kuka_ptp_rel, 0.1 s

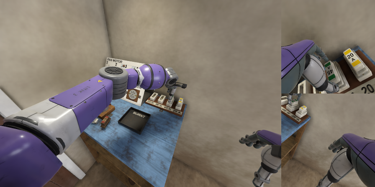R joints 90 55 -50 141 -127 102 -111, 434 -162 983, 0 0 -100, 100 0 0, 96, tips 15 -12 123, 21 106 124, 4 106 125, -13 107 122. L joints 117 21 -99 53 69 -51 44, 737 138 893, 0 0 -100, -100 -2 0, 44, tips 16 -6 125, 16 -88 126, 6 -44 69, -10 -40 61. Torso joints 389. Base. Head 31 35. Camera 175 46 1286, 70 43 -57, 52 -85 0

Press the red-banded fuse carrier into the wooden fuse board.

L: PTP_REL {A1 0.47, A2 0.19, A3 0.23, A4 0.31, A5 0.20, A6 -0.54, A7 -0.19}
L: GRIP(44.7)
L: SET_ring({ring_x 0.0, ring_y -0.6, ring_z 1.6})
